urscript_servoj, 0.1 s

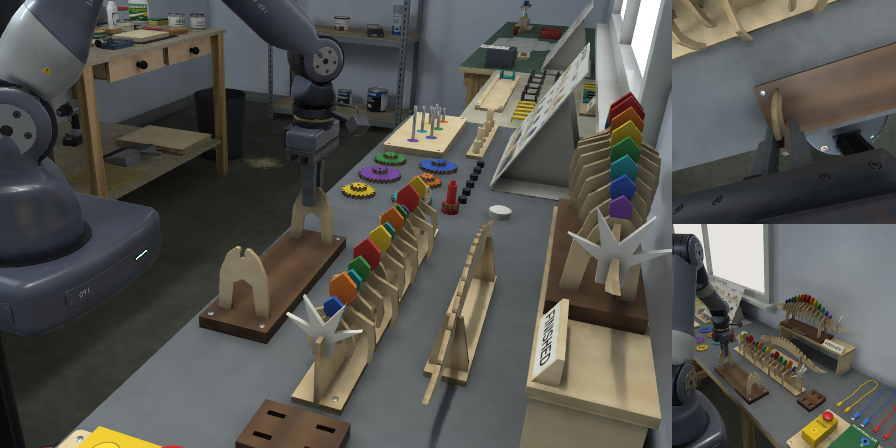R joints -45 37 96 0 48 45, 361 297 97, 0 -1 -100, 0 -100 1, 15. Torso joints 505. Base. Camera 721 -600 491, -30 86 -42, 94 35 4
servoj([-0.7787, 0.6428, 1.6682, -0.0047, 0.8337, 0.7808])
rq_move(221)
set_torso([0.505])
set_base([0.000, 0.000, 0.0000])

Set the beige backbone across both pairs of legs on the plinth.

servoj([-0.7779, 0.5925, 1.6572, -0.0044, 0.8936, 0.7794])
rq_move(222)
set_base([0.000, 0.000, -0.0001])
